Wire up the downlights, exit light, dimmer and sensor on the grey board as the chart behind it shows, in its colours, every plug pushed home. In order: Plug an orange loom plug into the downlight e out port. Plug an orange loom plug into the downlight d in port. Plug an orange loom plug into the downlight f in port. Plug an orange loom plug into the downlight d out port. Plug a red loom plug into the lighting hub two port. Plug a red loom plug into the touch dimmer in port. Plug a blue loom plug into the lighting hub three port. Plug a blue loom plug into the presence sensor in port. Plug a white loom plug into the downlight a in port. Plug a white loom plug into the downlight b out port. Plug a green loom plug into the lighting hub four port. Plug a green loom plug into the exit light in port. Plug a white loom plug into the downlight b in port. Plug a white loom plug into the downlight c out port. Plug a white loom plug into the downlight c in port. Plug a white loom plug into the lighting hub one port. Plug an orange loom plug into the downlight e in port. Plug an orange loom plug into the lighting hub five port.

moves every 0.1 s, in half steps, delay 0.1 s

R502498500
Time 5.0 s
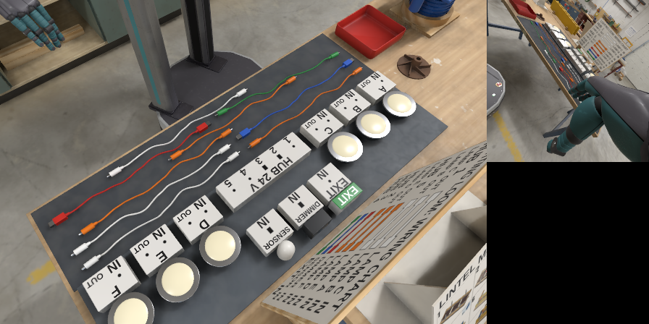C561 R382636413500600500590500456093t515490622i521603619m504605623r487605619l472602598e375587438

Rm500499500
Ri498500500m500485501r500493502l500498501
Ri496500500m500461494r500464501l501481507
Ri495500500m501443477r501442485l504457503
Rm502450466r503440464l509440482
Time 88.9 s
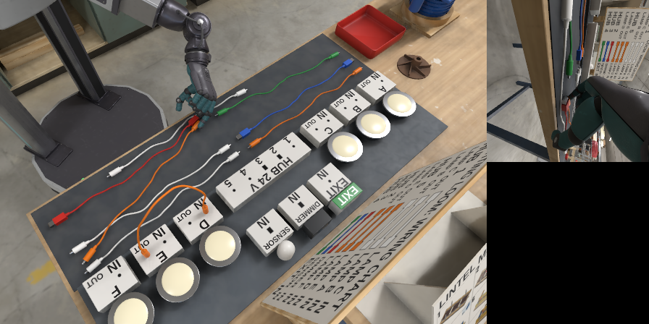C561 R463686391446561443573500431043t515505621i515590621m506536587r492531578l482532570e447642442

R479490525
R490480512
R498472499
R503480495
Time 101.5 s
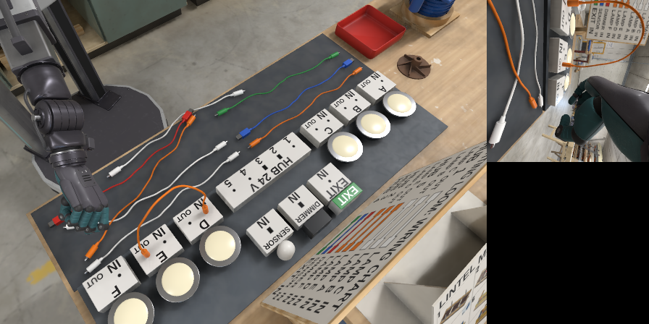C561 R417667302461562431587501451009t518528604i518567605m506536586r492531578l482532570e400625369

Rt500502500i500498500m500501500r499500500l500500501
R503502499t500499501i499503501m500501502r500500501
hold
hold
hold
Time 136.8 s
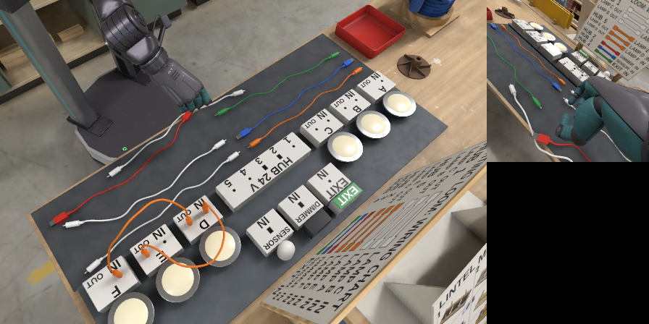C561 R469664385508597521583505444008t518529604i518567605m506536587r491531578l482533570e431610410

R471528501529494476500
R468546501528496478500
R472562504520496484500
R476568504514498490500
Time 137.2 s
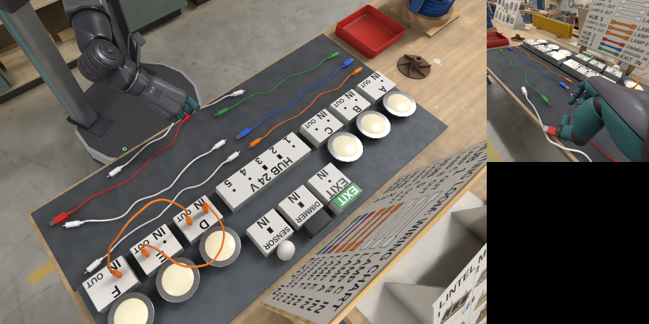C561 R463670386524588541585501448008t518529604i518567605m506536587r491531578l482533570e420620401

R485558502509498494500
R490540501
R494522501502500501500
hold
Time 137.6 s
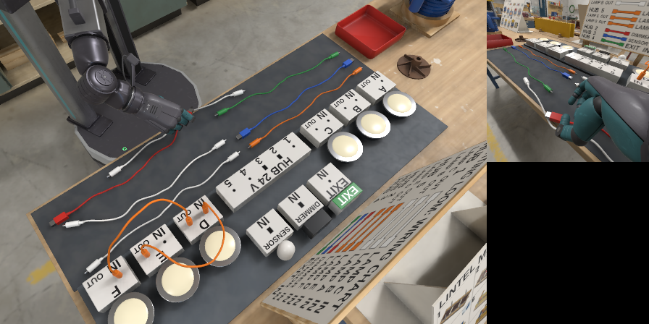C561 R460681387527585546586500449008t518529604i518567605m506536587r491531578l482533570e415632398

R501502498500500500500
hold
hold
R502500501
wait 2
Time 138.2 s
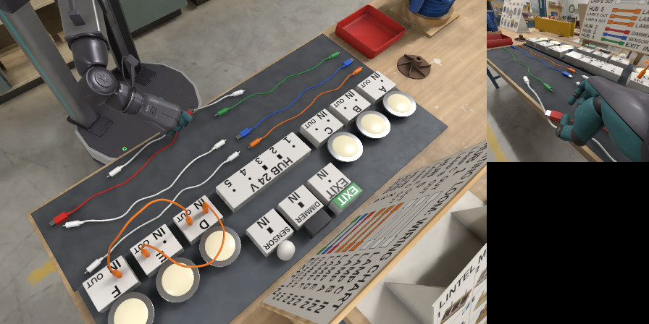C561 R460681387527585546586500449008t518529604i518567605m506536587r491531578l482533570e414633398

R503500499
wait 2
R506510506
R508522514
R510530518
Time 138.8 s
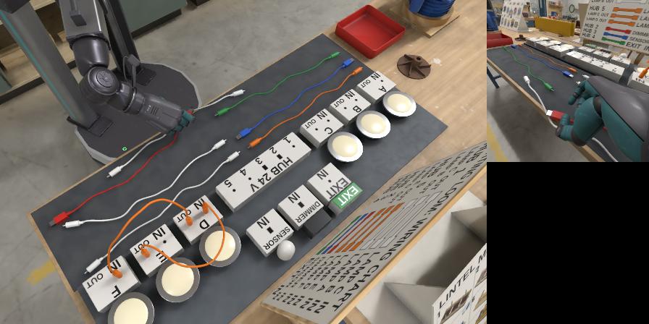C561 R460683388527585546586500449008t518529604i518567605m506536587r491531578l482533570e415633399

R510532518
R509528513
R506524506
R503514502
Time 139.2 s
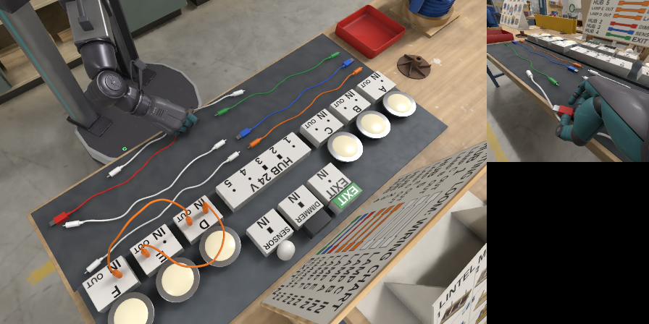C561 R462689392527585546586500449008t518529604i518567605m506536587r491531578l482533570e416639402

R502508501
hold
R501502498502500501500
hold
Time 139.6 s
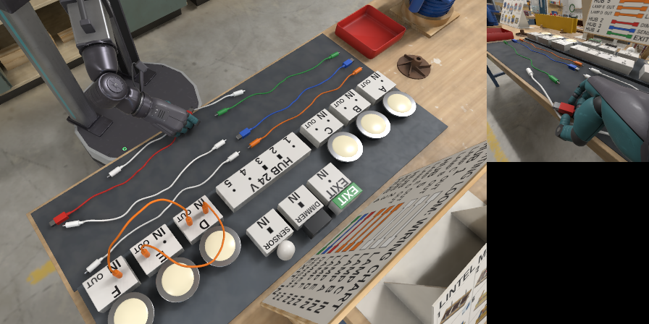C561 R462691392527585546586500449008t518529604i518567605m506536587r491531578l482533570e416640402

hold
hold
Rt500503500i500497499
Rt500505500i501495499
hold
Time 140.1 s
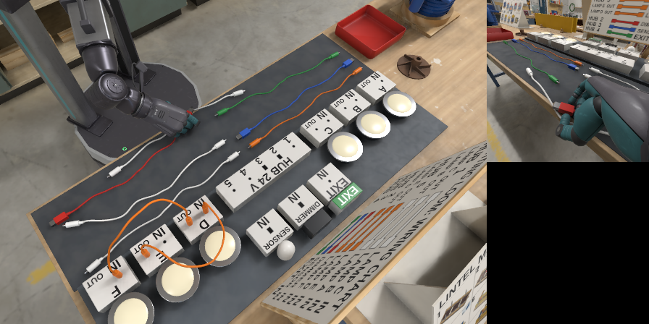C561 R462691392527585546586500449006t518530604i518565605m506536587r491531578l482533570e416640402

Ri501495499
Rt500502500i500495499
Rt500502498i500495497m500499499r500500499l501500500
Rt501510494i502489493m500498496r500499496l501499497
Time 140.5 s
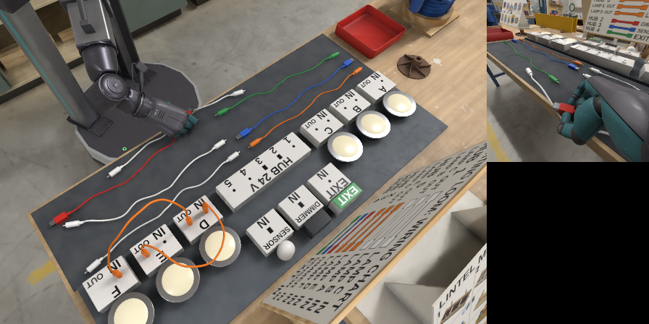C561 R462691392527585546586500449001t518533604i519561605m506536587r491531578l482533570e416640402

Rt502517490i504483488l501499496
Rt502517490m500498496r500499496l502499496
Rt501518490i503484490m500498496r500499496l502500496
Rt502518490m500498496r500499496l501500496
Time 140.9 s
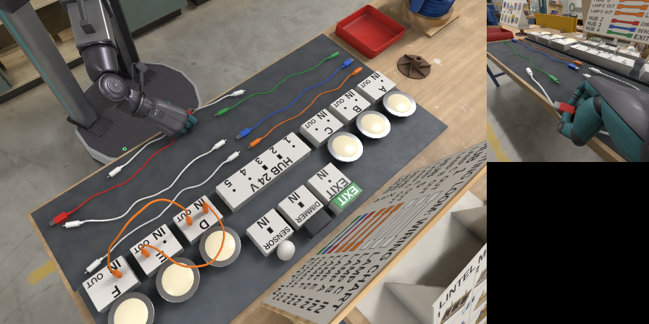C561 R462691392527585546586500449000t518534604i519559603m506534582r491530574l483531566e416640402

Rm500499496r500499496l501499496
Rt502518489m500499496r500499496l500499496
Ri503483489m500499496r500499496l500500496
Rm500499496r500499496l500500497
Rm500499496r500500496l500500498
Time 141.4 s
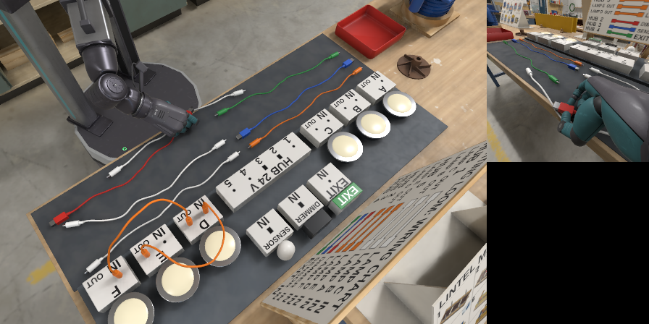C561 R462691392527585546586500449000t518534605i519559603m507532576r492529569l483531559e416640402

Rt502518488r500500496
Rm500500497
hold
Rr500500497l502499504
hold
Rl501500504
Rl501500505
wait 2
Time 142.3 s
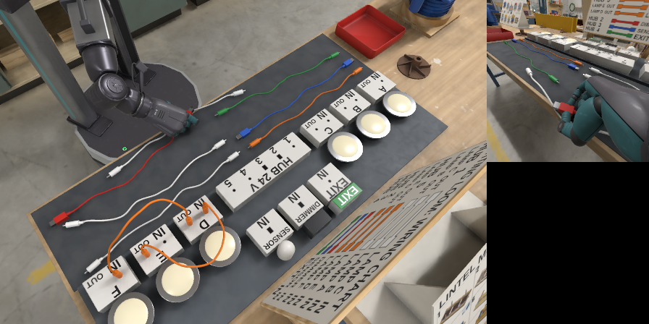C561 R462691392527585546586500449000t518534605i519559604m507532571r492528566l483530560e416640402

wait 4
R503498499
R503494499
R502488501
R500482500499500502500
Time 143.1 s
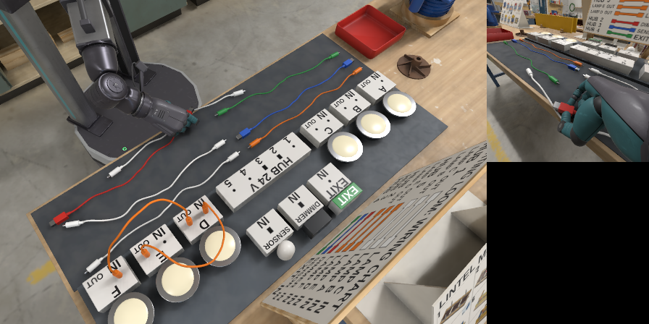C561 R462690392527585546586500449000t518534605i519559604m507532571r493528566l483529561e416640402

R501472498495500504500
R503462499491502506500
R508452498487504513500
R517446496482506517500
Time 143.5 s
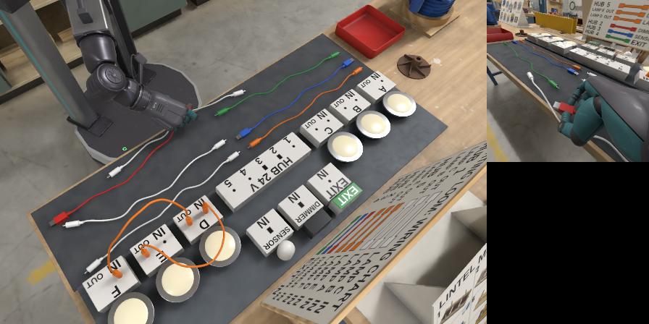C561 R462684392525587543586501449000t518534605i519559604m507532571r493528566l483529561e417634404

R532452494477506521500
R546462491475506525500
R555472487474506526500
R561480486472508525500
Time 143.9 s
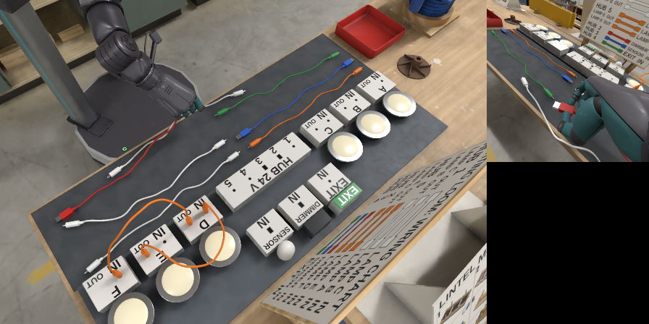C561 R467674390512595528583506445000t518534605i519559604m507532571r493528566l483529561e427620410

R563482486472508525500
R566482485472508525500
R566484485472506525500
R563486486472506525500
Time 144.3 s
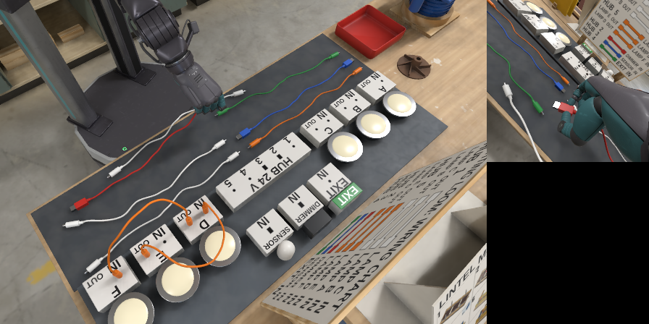C561 R478671386496599511579510439000t518534605i519559604m507532571r493528566l483529561e445613416

R563486483472506525500
R560488479472508525500
R556490471472508525500
R553490465472506525500
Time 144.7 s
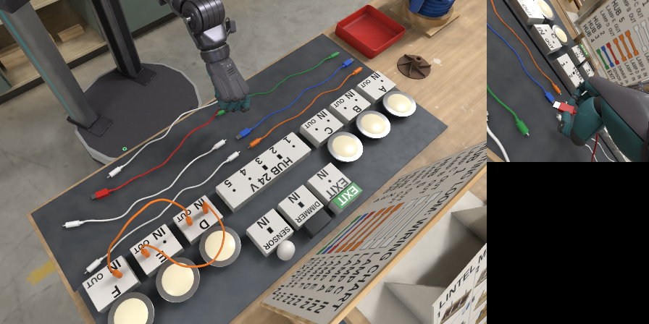C561 R492667381475596490572512432000t518534605i519559604m507532571r493528566l483529561e465611420

R552492459471506527500
R548494457472508525500
R549496455474508526500
R549496455473506528500
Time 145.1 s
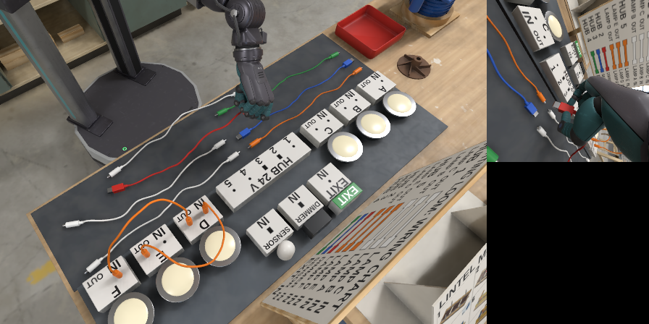C561 R502664372456586473566510426000t518534605i519559604m507532571r493528566l483529561e485613420

R548496457471506527500
R547498456471508527500
R547504456474508526500
R544510457475506525500
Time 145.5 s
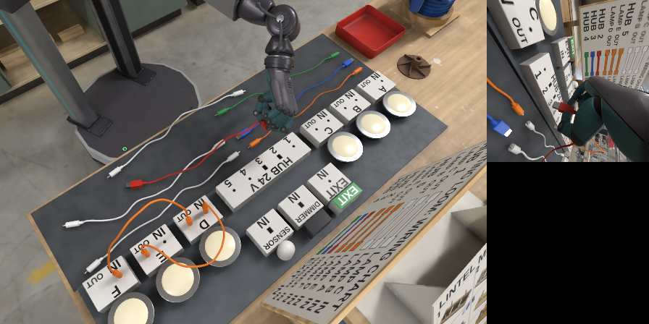C561 R512662362439569460560507421000t518534605i519559604m507532571r493528566l483529561e504619417

R537522464480504521500
R527536472483504515500
R515534484489502510500
R508528491494500506500
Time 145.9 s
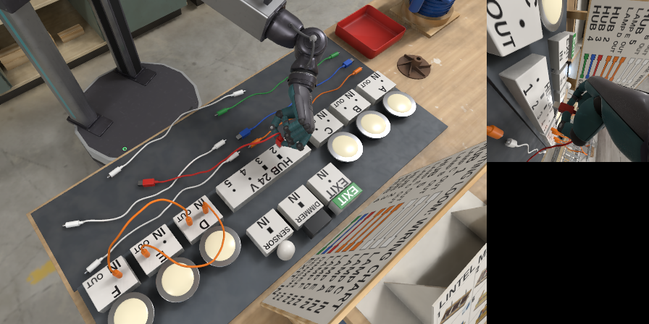C561 R520666354428552454556504417000t518534605i519559604m507532571r493528566l483529561e519630413

R505516496
hold
hold
R498500499
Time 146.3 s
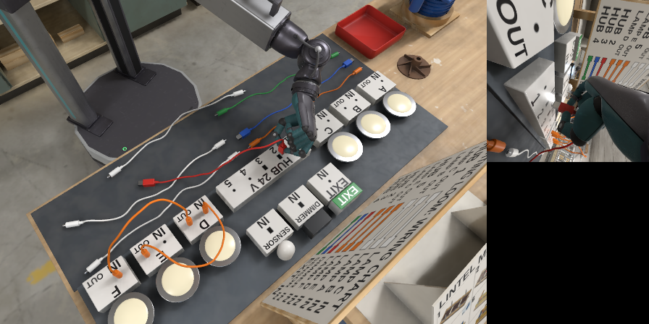C561 R521670353427549452556503417000t518534605i519559604m507532571r493528566l483529561e521635412

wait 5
R498500499
hold
hold
hold
R500504500498502503500
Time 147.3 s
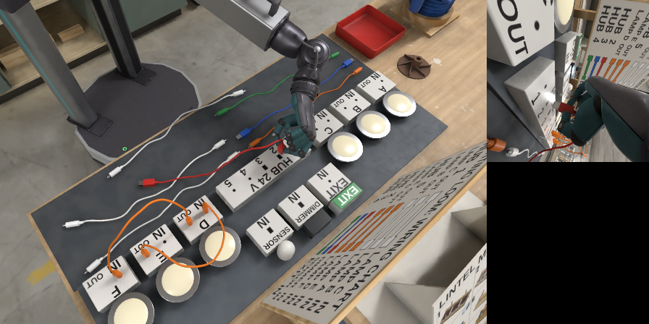C561 R521670353427549452556503417000t518534605i519559604m507532571r493528566l483529561e520635412

R500510500496502507500
R500510500496502507500
R500508500497502505500
R500506500
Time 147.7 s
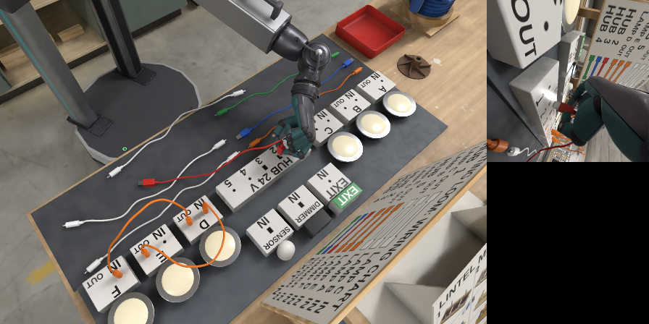C561 R521671353425545452555503416000t518534605i519559604m507532571r493528566l483529561e522638412

R498506499
R498506499
R500508500
R501508498
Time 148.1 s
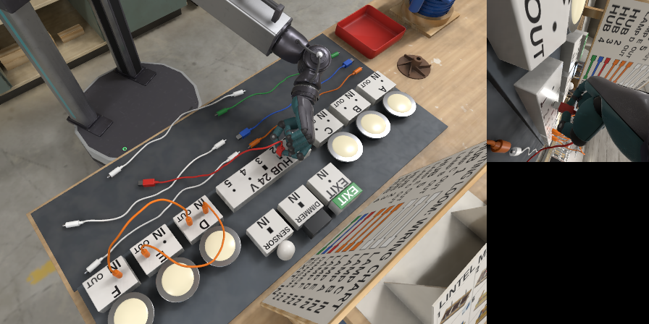C561 R520673353424544452554503416000t518534605i519559604m507532571r493528566l483529561e522640412

R501506498
hold
hold
hold
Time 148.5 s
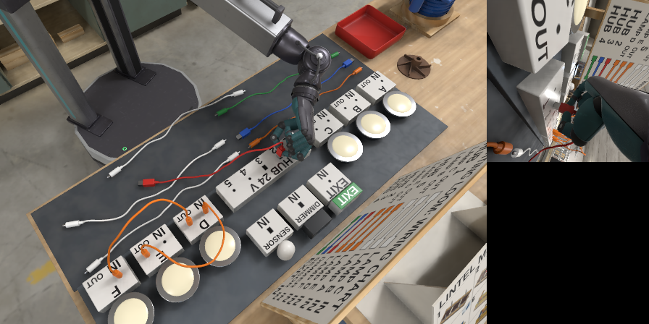C561 R521673353424544452554503416000t517535605i519559604m507532571r493528566l483529561e522640412

R498500499
R498496499
R498492499
R501488498
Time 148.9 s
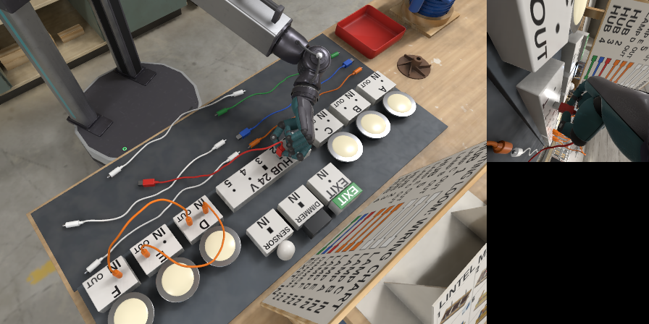C561 R521673353424544452554503416000t518534605i519559604m507532571r493528566l483529561e522640412

hold
R500496500
hold
hold
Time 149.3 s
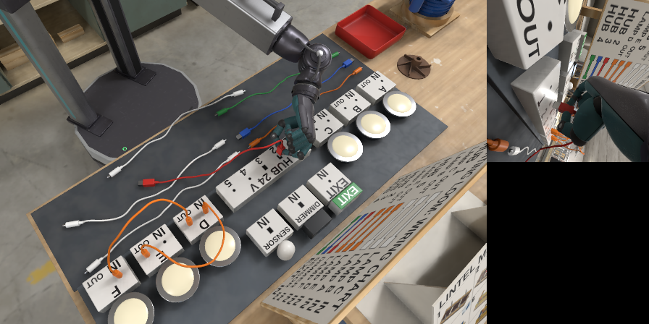C561 R521671353424544452554503416000t518534605i519559604m507532571r493528566l483529561e522638412

hold
R502502501496504500500
R502506501493508500500
R502506501496506500500
R500506500
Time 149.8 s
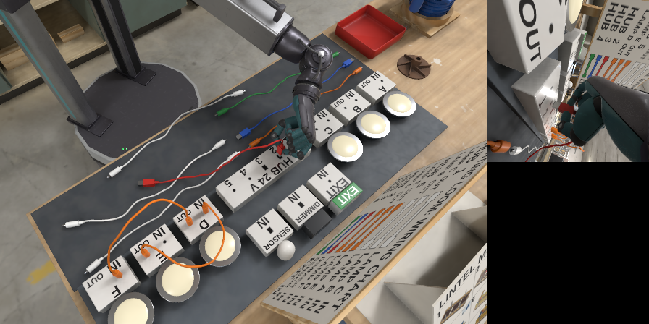C561 R521672354423543453552500415000t518534605i519559604m507532571r493528566l483529561e523640413

R500506500
R501506498
R499508497
R498506499
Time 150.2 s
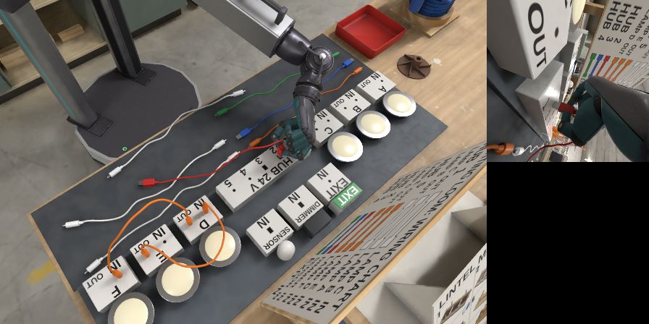C561 R521673354422543454551500414000t518534605i519559604m507532571r493528566l483529561e524641413

R500504500
R500504500
hold
hold
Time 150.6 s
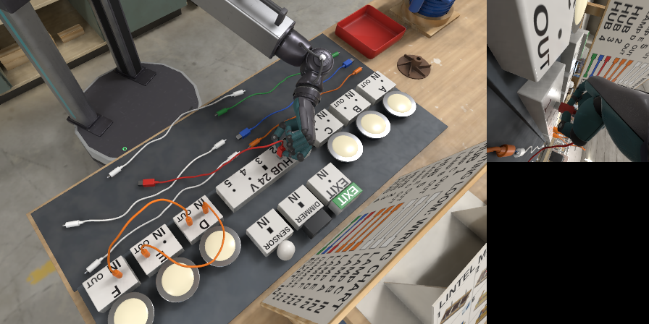C561 R521674354422543454551500414000t518534605i519559604m507532571r493528566l483529561e524642413

Rt500504498i501493496m500505516r499503512l499503510
R498508499t501512493i502490494m500503512r499502509l500502507
R497512498t502519488i504484489m500502505r499501502l501502501
R495512497t502522486i504481487m500499496r500499496l502500496
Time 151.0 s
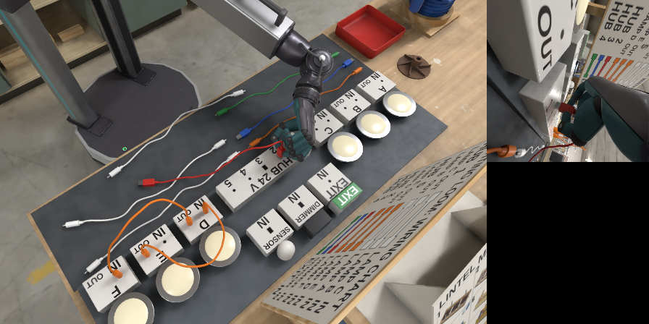C561 R521674354422543454551500414000t518535605i519560604m507534583r492530574l482531568e524642413

R497512498t503521486r500499496
R498514499m500499496r500499496l502500496
R498514499m500499496r500499496l501500496
R497514498m500499496r500499496l501500496
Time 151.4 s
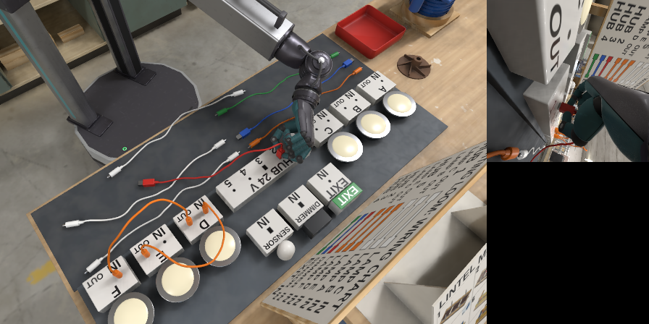C561 R521676353422543454551500414000t517535604i519559604m507533578r492529570l482531563e524644412

R497514498m500499496r500499496l501500497
R498514499m500499496r500500496l501500497
R498514499
Rm500500497
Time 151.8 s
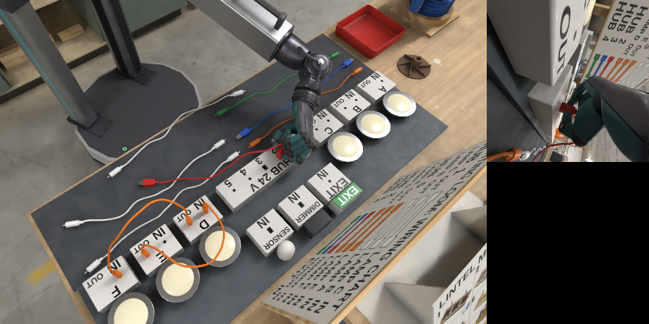C561 R521677353422543454551499414000t516535604i519559604m507532572r492528565l483531558e524645412

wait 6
R498514499
hold
hold
R499502497t504516491i503486491
Rt502506497i501495497
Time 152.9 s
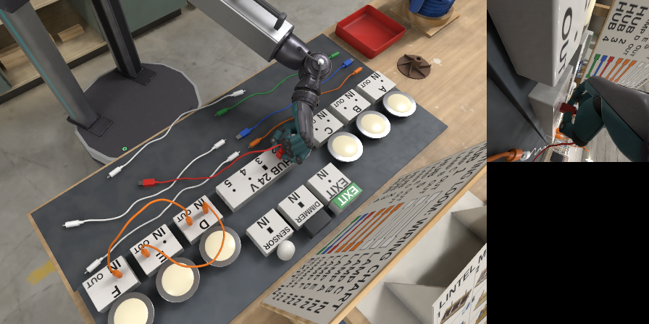C561 R521677354423543454551499414000t516535604i519559604m507532570r492528564l483531557e524645412

R498504499t499500500i500501500l499500500
R498504499t499499499l500500501
Rt500499500l501500500
Rt500498500i501500500l501500500
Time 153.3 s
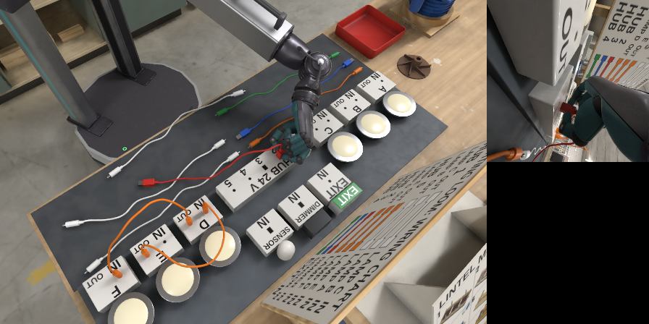C561 R521677354422543454551500414000t515534604i519562604m507532570r492529564l482531557e524645412

Rt500497500i500502500
Rt501493501i499507501m500501505r500500503l500500504
Rt501493500i498508501m500502510r500499506l500500505
Rt501497499i499504501m500502511r499501509l500501509
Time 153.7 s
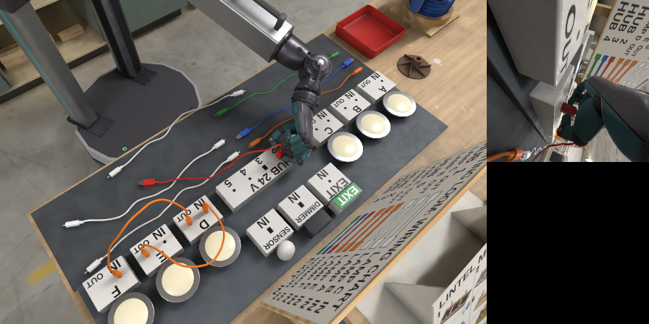C561 R520677353422543454551500414006t516528605i518566605m507533573r492528566l482530559e524645412

R502498501t501500499m499503510r499501506l500501506
R512486507m499502507r499501504
R524470515m500501503r500501503l500501502
R526456530m500501503l500501502
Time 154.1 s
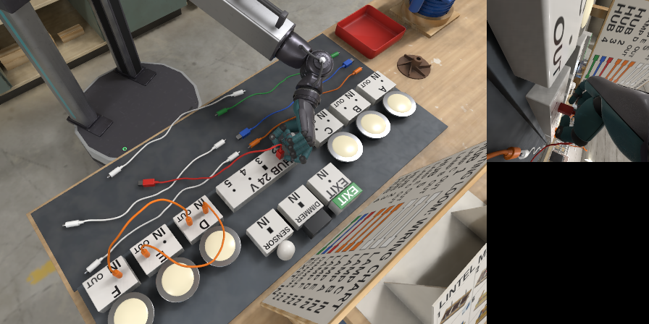C561 R521676354422543454551500414010t517527604i518569605m506535584r492529574l482531565e524644413

R518448547r500501502l500501502
R491452563r500501502l500501504
R464462569
R447470573l500500502
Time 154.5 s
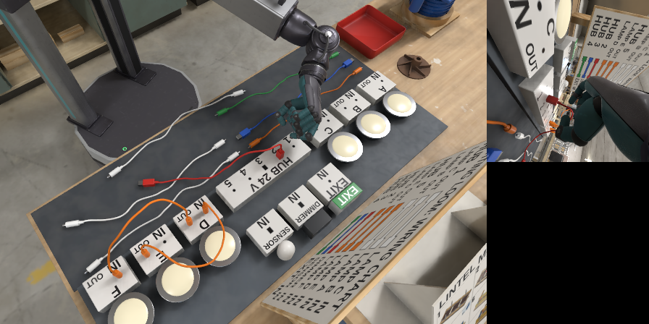C561 R523665366423543454551500414010t517527604i518569605m506536587r492531577l482532569e526635422

R439474570500502500500l500500501
R433478564
R426480557
R417484542
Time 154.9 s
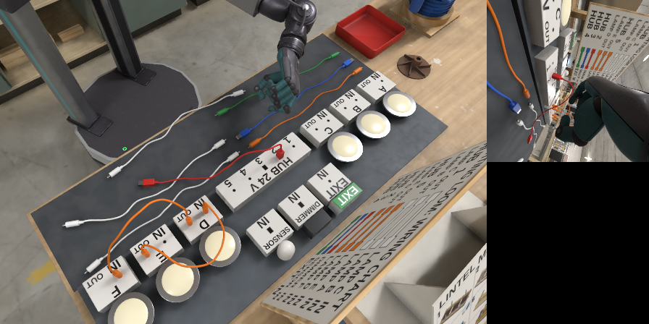C561 R510660381423543454551499414010t517527604i518569605m506536587r492531578l482532570e513629436

R412488527
R407492517
R407494512
R417494512
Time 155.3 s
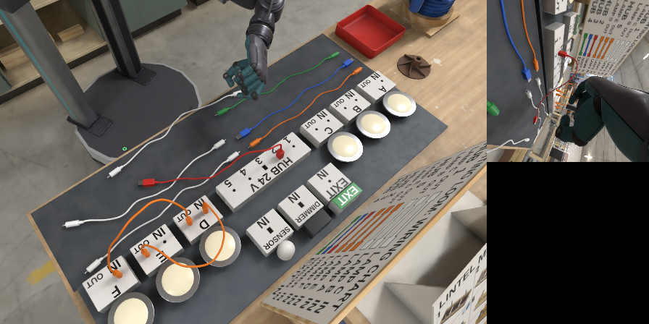C561 R490657387423543454551499414010t517527604i518569605m506536587r492531578l482532570e495626444

R431496508
R449498506
R465498504
R483498501
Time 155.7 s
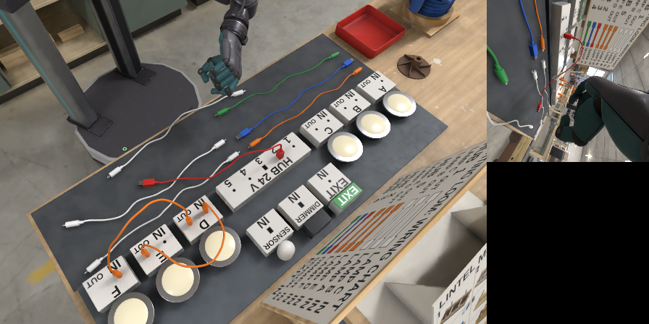C561 R477656389422543454551500414010t517527604i518569605m506536587r492531578l482532570e480625447

R496500500
hold
R501500498
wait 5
B500497500
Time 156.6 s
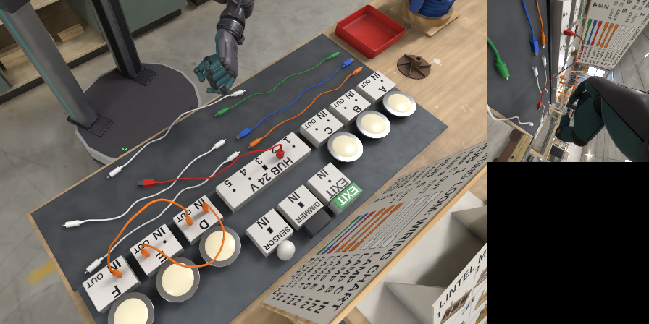C561 R475656389422543454551500414010t517527604i518569605m506536587r492531578l482532570e478624447

B501487500
R499502494 B502473500
B503460500
B503450500
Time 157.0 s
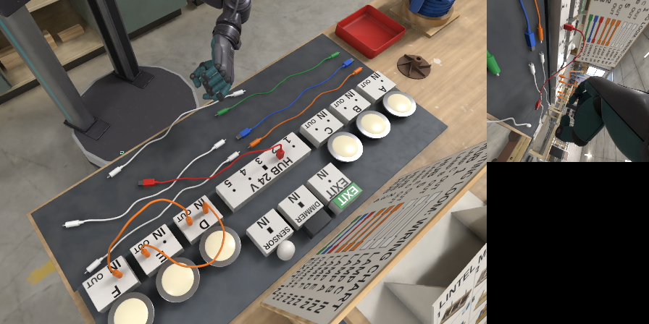C561 R472656382422543454551500414010t517527604i518569605m506536587r492531578l482532570e475624442

B503443500
B504440500
B504440500
B504443500
